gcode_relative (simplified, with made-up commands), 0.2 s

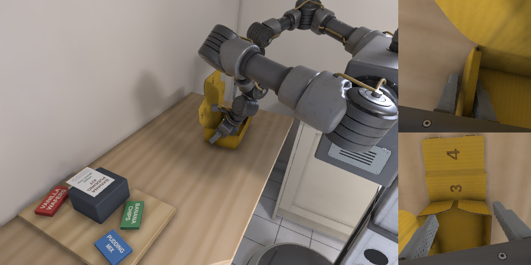R 537 -161 1024, 4 4 -100, -90 -44 -5, 83. L 524 85 933, 51 14 -85, 27 -96 0, 20. Base. Camera 49 785 1517, 52 -66 -55, -77 -63 3

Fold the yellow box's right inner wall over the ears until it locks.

T1 G91 G1 X17.2 Y-35.5 Z0.4 A1.1 B0.4 C13.8 S50.2
T2 G91 G1 X-0.1 Y-0.5 Z-2.5
